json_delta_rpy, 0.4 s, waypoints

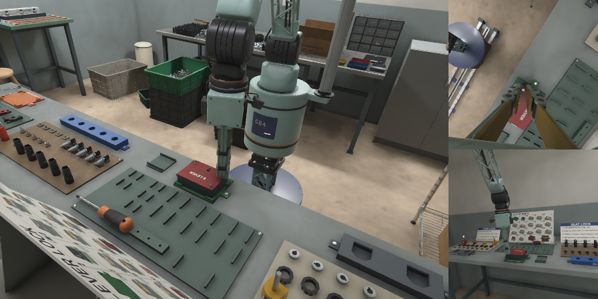R 716 120 915, 0 0 -100, 91 42 0, 14. Base. Camera 1242 421 1386, -72 -41 -56, -52 85 5

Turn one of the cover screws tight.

{"arm": {"position": {"x": 0.2, "y": 0.4, "z": -1.6}, "rotation": {"roll": -0.1, "pitch": 0.0, "yaw": -32.5}, "grip": 0.00}, "base": {"forward": 0.0, "left": 0.1, "turn_left": 0.0}}
